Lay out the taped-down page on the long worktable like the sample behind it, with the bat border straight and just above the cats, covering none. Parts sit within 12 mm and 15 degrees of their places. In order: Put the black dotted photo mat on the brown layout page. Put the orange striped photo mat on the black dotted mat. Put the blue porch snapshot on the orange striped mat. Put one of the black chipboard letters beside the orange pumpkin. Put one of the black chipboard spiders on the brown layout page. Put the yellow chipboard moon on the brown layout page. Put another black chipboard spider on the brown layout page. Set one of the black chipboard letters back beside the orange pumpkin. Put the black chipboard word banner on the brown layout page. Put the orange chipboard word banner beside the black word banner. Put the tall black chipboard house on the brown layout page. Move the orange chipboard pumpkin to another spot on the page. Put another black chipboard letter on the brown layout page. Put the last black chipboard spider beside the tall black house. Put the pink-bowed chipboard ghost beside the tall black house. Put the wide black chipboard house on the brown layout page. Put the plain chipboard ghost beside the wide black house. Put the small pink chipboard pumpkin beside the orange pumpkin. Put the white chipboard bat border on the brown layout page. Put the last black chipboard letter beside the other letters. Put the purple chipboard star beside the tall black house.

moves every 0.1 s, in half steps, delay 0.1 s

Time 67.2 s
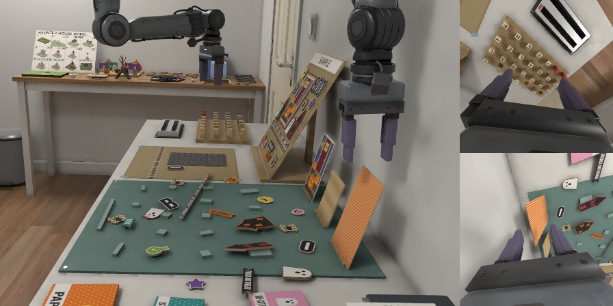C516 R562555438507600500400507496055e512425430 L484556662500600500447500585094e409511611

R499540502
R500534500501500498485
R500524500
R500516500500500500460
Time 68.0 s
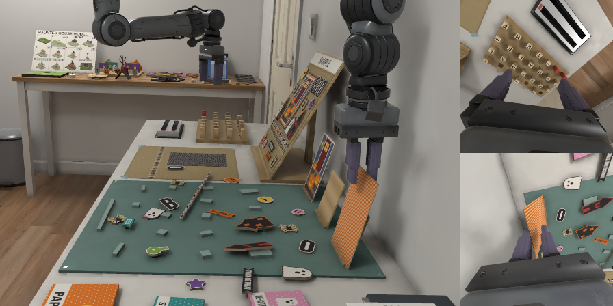C516 R560564438505600500400505496008e516431432 L484556662500600500447500585094e409511611

R481500497499500506500
R487500498500500504500
R496502500499500502500
R496502500
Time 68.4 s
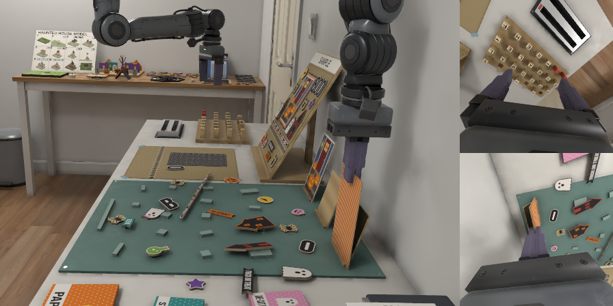C516 R556564438500600500400500496000e516431432 L484556662500600500447500585094e409511611

hold
R500500500
R503490499
R503476499
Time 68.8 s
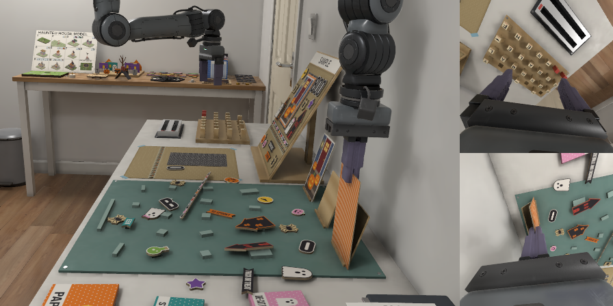C516 R555564438500600500400500496000e515431432 L484556662500600500447500585094e409511611

R503462499
R500456500500500500500
R500470500
hold
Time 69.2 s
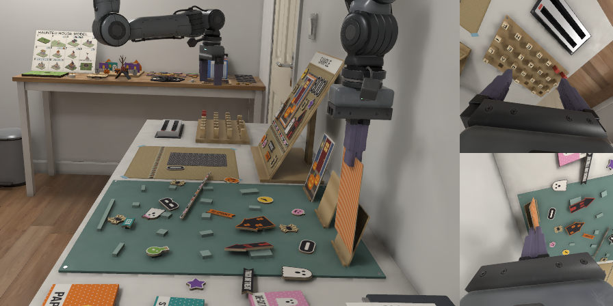C516 R556556438500600500400500496000e512426430 L484556662500600500447500585094e409511611

hold
hold
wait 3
R501500498
hold
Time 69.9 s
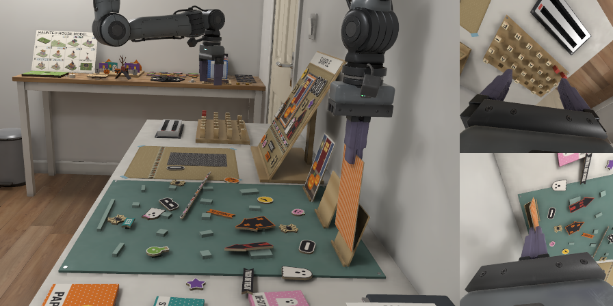C516 R556555438500600500400500496000e512425430 L484556662500600500447500585094e409511611

hold
hold
R488500505
R475498514501500503500
R455496531499500506500
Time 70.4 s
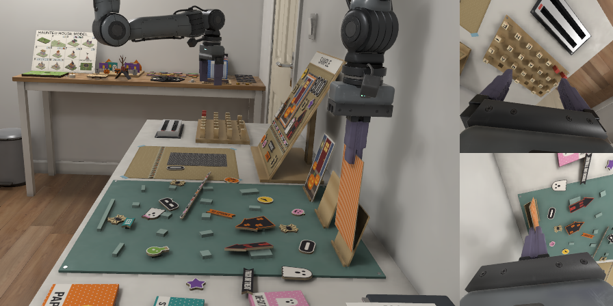C516 R555555438500600500400500496000e511425430 L484556662500600500447500585094e409511611

R440494548500500509500
R430494563500500509500
R428496571499500511500e494502495
R429496579499500511500
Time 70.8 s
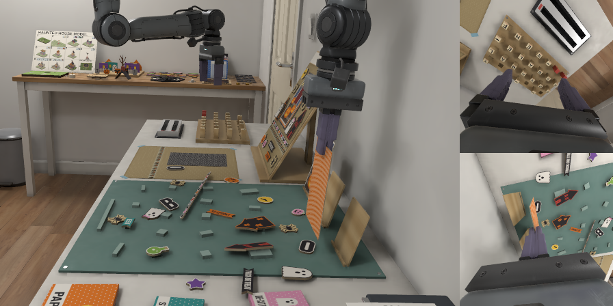C516 R542554448494600500400494496000e510422429 L484556662500600500447500585094e409511611

R435496584501500512500
R436498587500500513500
R440498588501500512500
R442500589501500512500
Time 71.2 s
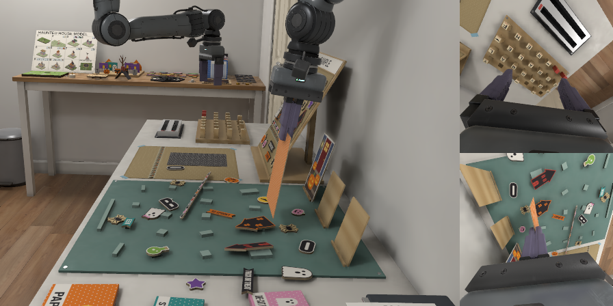C516 R527553467486599499401486496000e512425430 L484556662500600500447500585094e409511611

R443500590499500511500
R446500594499500511500
R446502594501500512500
R448504595501500512500
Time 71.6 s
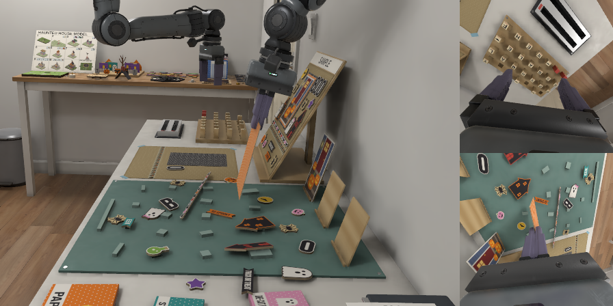C516 R514553487478597499403478496000e519434435 L484556662500600500447500585094e409511611

R450506596499500511500e552560562
R452506599499500511500
R455508598501500512500
R454510600500500513500
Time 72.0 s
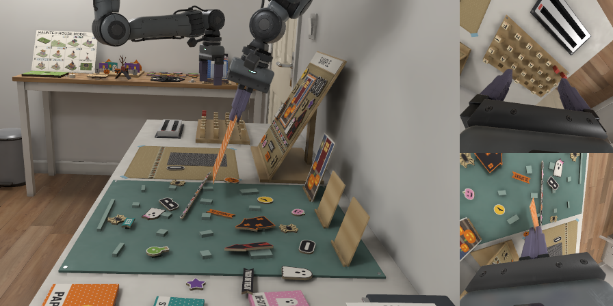C516 R503555509470595499405470496000e530447448 L484556662500600500447500585094e409511611

R454510600499500511500
R458512602499500511500
R460514601501500512500
R462518602501500512500e514548601
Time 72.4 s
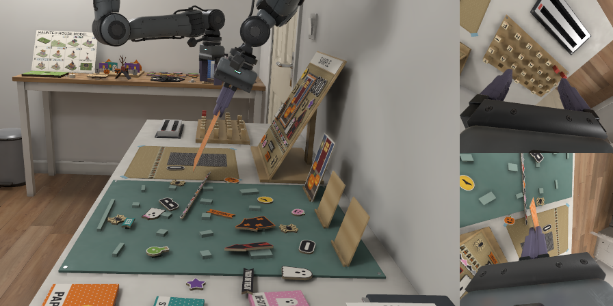C516 R493557531461592498408461496000e538462468 L484556662500600500447500585094e409511611

R462520602499500511500e507544606
R467522605500500509500e499542605
R468526603501500512500
R474528597501500512500
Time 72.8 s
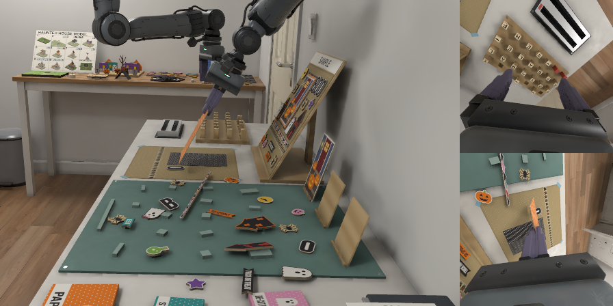C516 R485562554454589498411454496000e539472492 L484556662500600500447500585094e409511611

R480526588500500509500
R488520563500500504500
R495514538501500503500
R497514514
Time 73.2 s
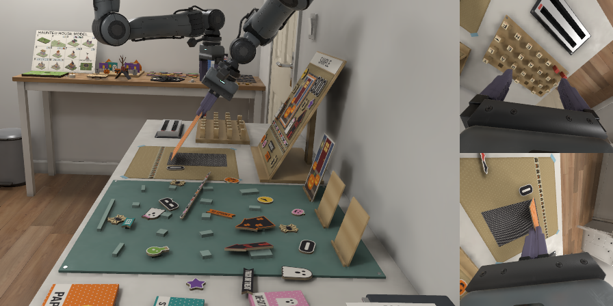C516 R480567573448585498415448496000e535478510 L484556662500600500447500585094e409511611

R500512504
R501508498
hold
hold
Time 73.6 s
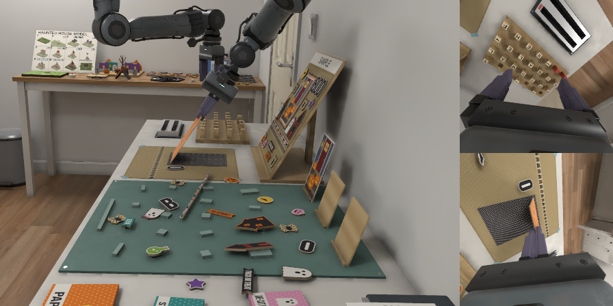C516 R480570575447585498415447496000e534480512 L484556662500600500447500585094e409511611

hold
R500502500
R500504500
R506506501
R515512501
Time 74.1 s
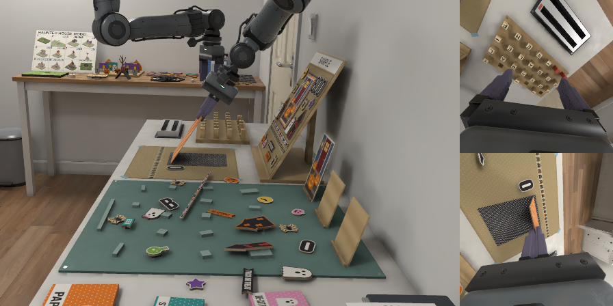C516 R480570575447585498415447496000e534480512 L484556662500600500447500585094e409511611

R529524501
R542536501
R547546501500500496509
R547554501500500496509
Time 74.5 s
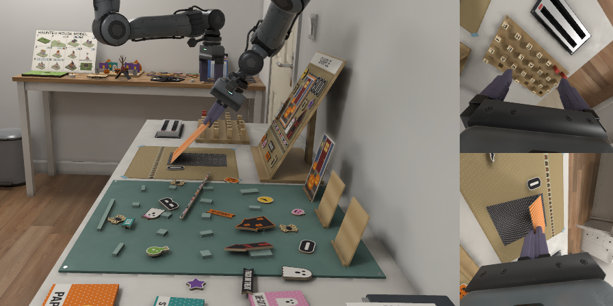C516 R487575575445583498417445496003e534480514 L484556662500600500447500585094e409511611

R542562501501500494509
R538564501500500491509
R529562501500502491509
R521556499500500496509
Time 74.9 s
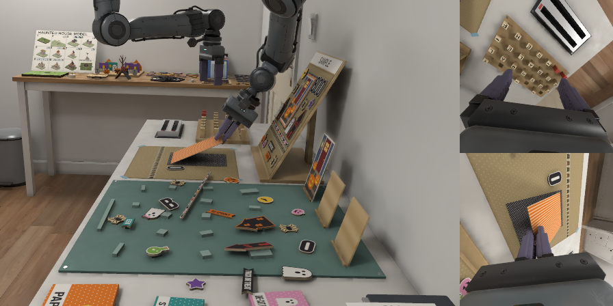C516 R495588576446584498416446496010e530482519 L484556662500600500447500585094e409511611

R513540500501500498509
R506524501499500497524
R503512499
R500504500501500498500
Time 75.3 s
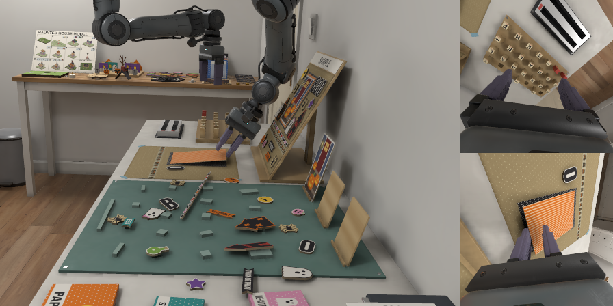C516 R497595576447585497415447496036e526485525 L484556662500600500447500585094e409511611

hold
hold
hold
R502490501
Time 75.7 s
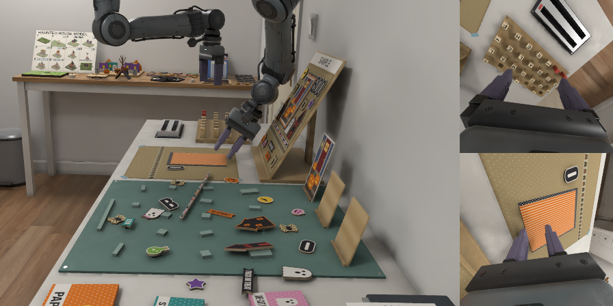C516 R498595576447585498415447496036e526485524 L484556662500600500447500585094e409511611

R502480501
R500472500e519484489
R499468497500500500519
R505474489501500498500
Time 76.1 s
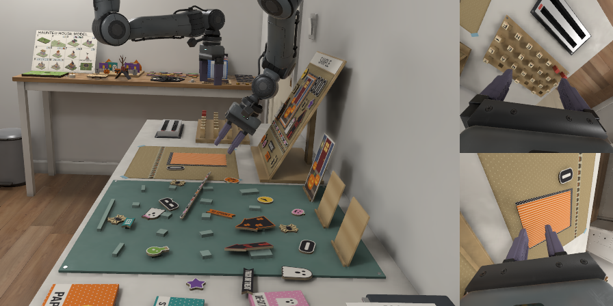C516 R498590575448585498415447496036e530482521 L484556662500600500447500585094e409511611

R513480475503500495500
R524476447504500488500
R536464424504502484500
R545456411505502480500
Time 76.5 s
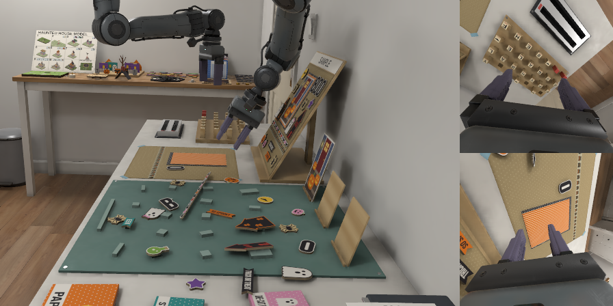C516 R502585567453588500412453495054e534479512 L484556662500600500447500585094e409511611

R548450405506502479500
R549448406505500478500
R555446409502500479500e512436396
R560444412502500479500e504432403
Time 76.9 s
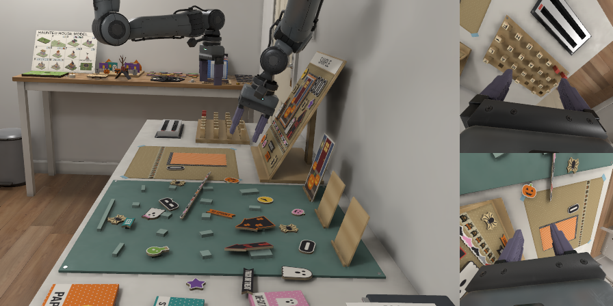C516 R513573546469595504405469495055e540469485 L484556662500600500447500585094e409511611

R564444413502500479500e493434407
R571448417499500479500
R579452423499500479500
R589458430497500479500
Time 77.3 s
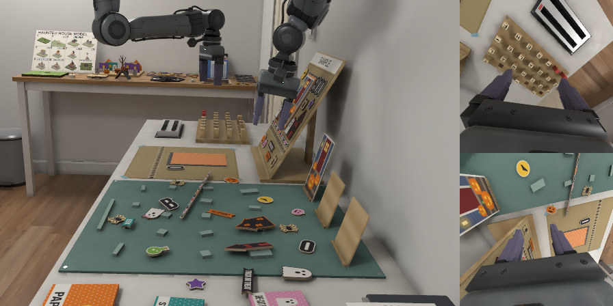C516 R528561527486599504401486495055e539454464 L484556662500600500447500585094e409511611

R598470435496500478500
R599486449496502480500
R594498460496502482500
R569506474496500487500
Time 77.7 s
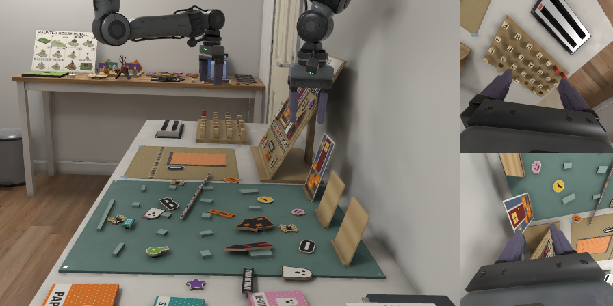C516 R550556514501600502400501496055e535445453 L484556662500600500447500585094e409511611

R543508486497500492500
R518506496
R504502500499500497500
R500500500
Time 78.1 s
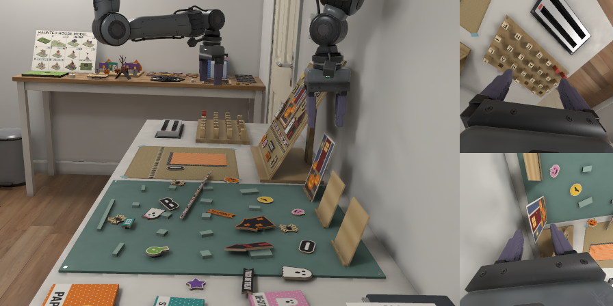C516 R558557511507600500400507496055e535445453 L484556662500600500447500585094e409511611

hold
R500502500
R500518500
R500534500
R497538501e506514514
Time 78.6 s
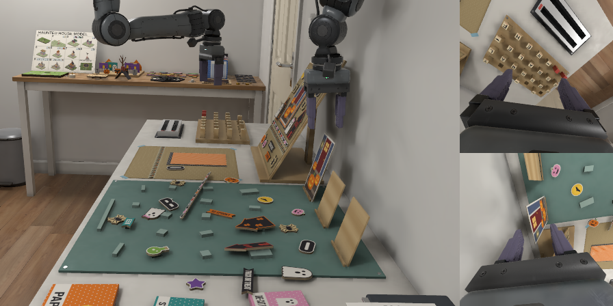C516 R558559511507600500400507496055e535446453 L484556662500600500447500585094e409511611

R499536502500500500485e508510515
R502526501
R500514500500500500460
R495506497501500503460
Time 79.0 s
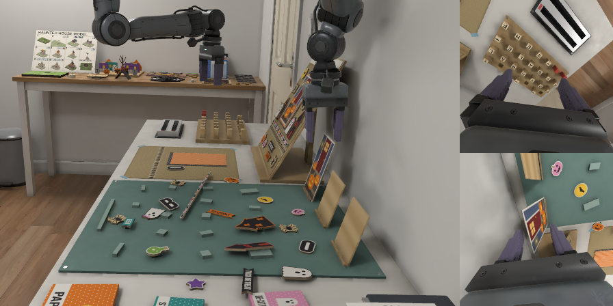C516 R558566512507600500400507496055e536449457 L484556662500600500447500585094e409511611

R491502500501500503460
R488500501500500504462
R485500499499500506500
R486500497499500506500
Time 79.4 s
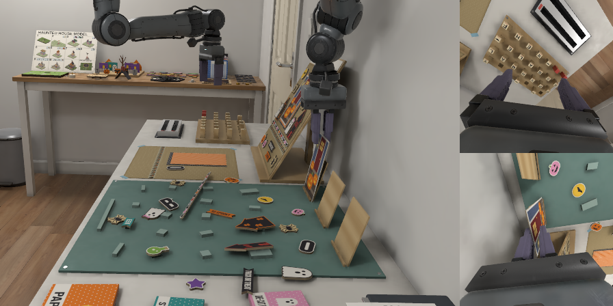C516 R556567511504600500400504496015e536449457 L484556662500600500447500585094e409511611

R485500499500500504500
R488500501500500504500
R496500500
hold
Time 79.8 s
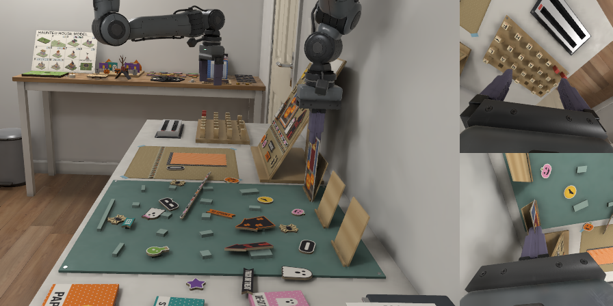C516 R553567511500600500400500496000e536449457 L484556662500600500447500585094e409511611

R500498500
R502488501
R502476501
R502462501
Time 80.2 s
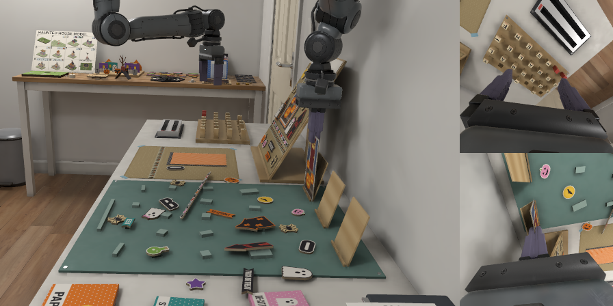C516 R552566511500600500400500496000e536449456 L484556662500600500447500585094e409511611

R500456500
R500472500
R500492500
hold
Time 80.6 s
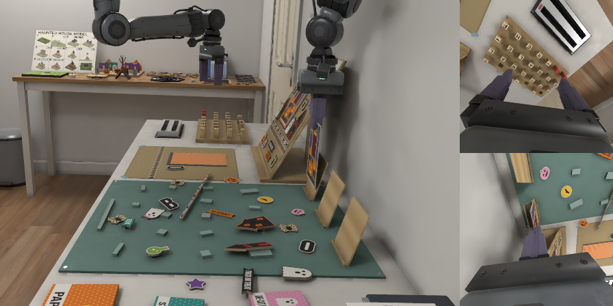C516 R553558511500600500400500496000e535445453 L484556662500600500447500585094e409511611

hold
R487498498501500503500
R473498495500500504500
R449498494498500508500
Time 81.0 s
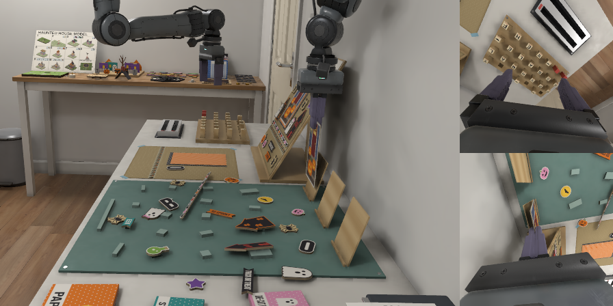C516 R552558511500600500400500496000e535445453 L484556662500600500447500585094e409511611

R427496499498500513500
R412494510500500513500
R408494519501500516500
R407496529500500518500
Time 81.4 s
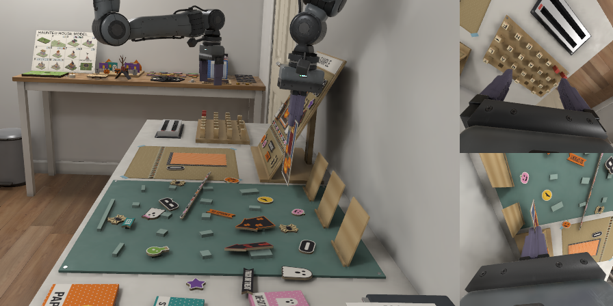C516 R537557511492600500400492496000e533445451 L484556662500600500447500585094e409511611

R410496542499500515500e518518531
R415498553499500515500
R420500561499500515500
R422502566498500517500
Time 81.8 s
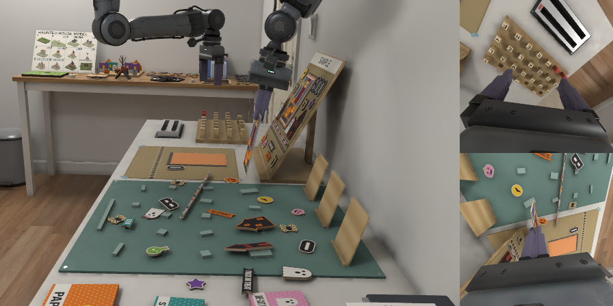C516 R517556520480598499402480496000e536450458 L484556662500600500447500585094e409511611

R427502573500500518500
R433506580501500516500
R435510584499500515500
R441514587499500515500e510544592
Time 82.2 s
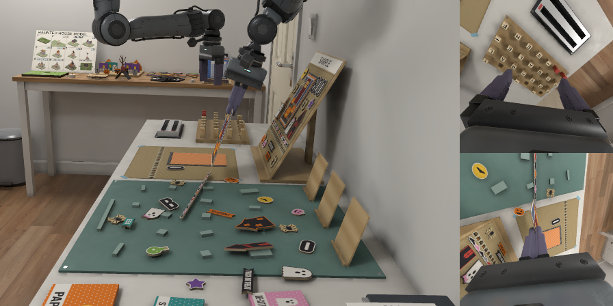C516 R500557536468595499405468496000e540460473 L484556662500600500447500585094e409511611

R446516589501500516500e502540593
R451522594501500516500
R452528595499500515500
R459534587499500515500
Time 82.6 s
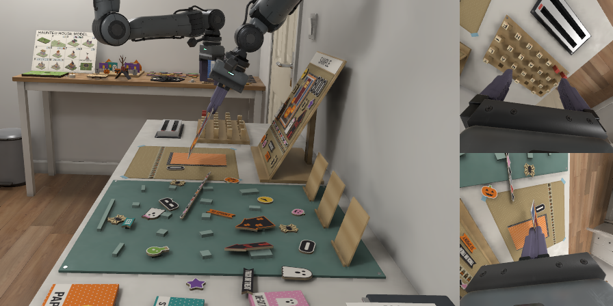C516 R488561556456590498410456496000e541470494 L484556662500600500447500585094e409511611

R468538576500500513500
R481532555501500507500
R490522533500500504500
R496516512
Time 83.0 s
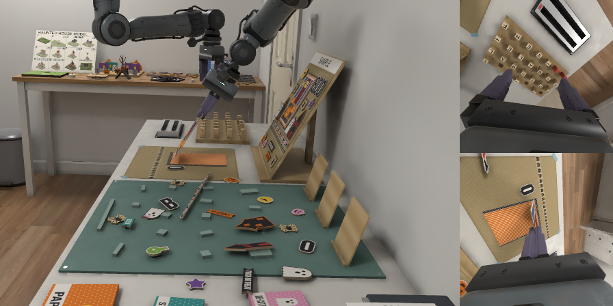C516 R480569573448585498415448496000e535478511 L484556662500600500447500585094e409511611

R499514502
R500508500
hold
hold
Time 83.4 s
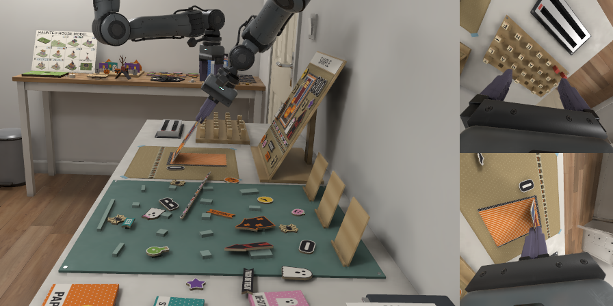C516 R480572575447585497415447496000e534479514 L484556662500600500447500585094e409511611

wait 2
R500502500
R502504501
R506506501
R513510500
